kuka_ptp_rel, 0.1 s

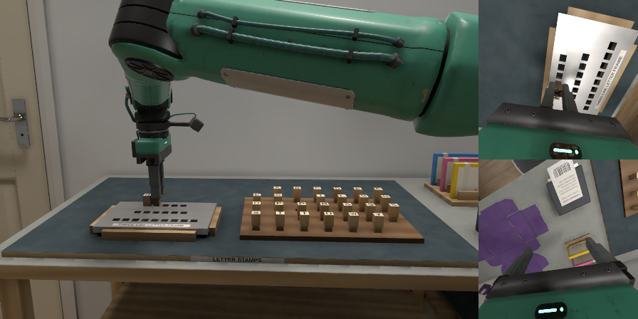R joints 106 8 -87 81 -75 97 -106, 574 64 246, 0 0 -100, 0 100 0, 110. L joints 16 102 -38 68 110 -74 74, 374 839 68, 1 -1 -100, -97 -24 -1, 16. Torso joints 576. Base. Camera -357 418 320, 93 30 -22, 30 -95 -1

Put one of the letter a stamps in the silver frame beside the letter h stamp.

L: PTP_REL {A1 -0.10, A2 -0.30, A3 -0.24, A4 -0.01, A5 -0.10, A6 0.44, A7 0.05}
L: GRIP(0.0)
